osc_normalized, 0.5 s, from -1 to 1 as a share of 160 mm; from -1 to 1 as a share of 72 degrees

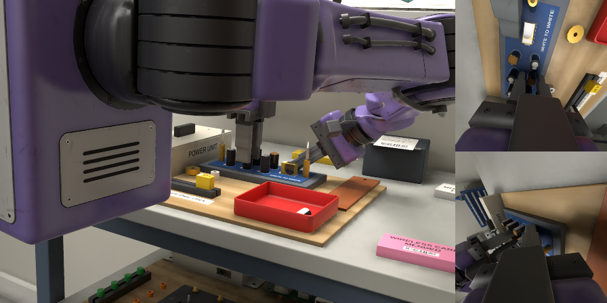R 610 -42 39, -9 78 -63, 7 -62 -78, 0. L 555 37 53, 1 0 -100, -99 -11 -1, 26. Base. Camera -258 -519 288, 78 58 -23, 61 -79 5

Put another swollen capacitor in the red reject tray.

[0.000, 0.000, 0.000, 0.000, 0.000, 0.000, 1.00, 0.000, 0.004, 0.012, 0.002, 0.005, 0.000, 0.99, 0.000, 0.000, 0.000]
